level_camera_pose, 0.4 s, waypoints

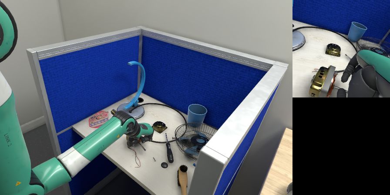R 8 709 711, -11 98 17, 85 1 52, 7, tips 25 39 133, 26 78 135, 8 54 93. Camera 751, 3 53 85, 100 -6 0
R502677428489598517585501552007t500500500i500500500m500500500

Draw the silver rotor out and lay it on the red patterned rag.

R502682428489598518585500552007t500501499m501500500
